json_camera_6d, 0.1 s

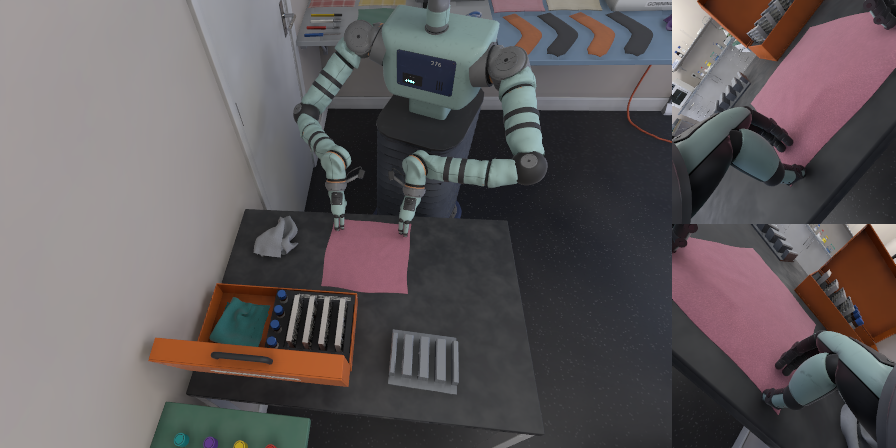R 17 -6 1242, 8 61 79, -10 79 -60, 29, tips 13 17 105, 18 58 105, 4 59 105. L 213 11 1210, 7 61 79, 26 -78 57, 28, tips 12 -18 105, 18 -57 106, 4 -59 105. Base. Camera 1010, -8 -59 -80
{"right": {"position": [0.017, -0.006, 1.242], "rotation": [0.992, 0.030, -0.125, -0.100, 0.794, -0.600], "gripper": 0.029, "thumb": [0.013, 0.017, 0.105], "index": [0.018, 0.058, 0.105], "middle": [0.004, 0.059, 0.105]}, "left": {"position": [0.213, 0.011, 1.210], "rotation": [-0.963, -0.167, 0.210, 0.259, -0.778, 0.572], "gripper": 0.028, "thumb": [0.012, -0.018, 0.105], "index": [0.018, -0.057, 0.106], "middle": [0.004, -0.059, 0.105]}, "base": [0.000, 0.000, 0.000]}

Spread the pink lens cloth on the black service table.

{"right": {"position": [0.017, -0.002, 1.244], "rotation": [0.992, 0.030, -0.125, -0.100, 0.791, -0.603], "gripper": 0.019, "thumb": [0.013, 0.023, 0.104], "index": [0.018, 0.053, 0.105], "middle": [0.004, 0.054, 0.105]}, "left": {"position": [0.213, 0.013, 1.210], "rotation": [-0.963, -0.164, 0.212, 0.259, -0.777, 0.574], "gripper": 0.017, "thumb": [0.012, -0.024, 0.105], "index": [0.018, -0.051, 0.106], "middle": [0.004, -0.054, 0.105]}, "base": [0.000, 0.000, 0.000]}
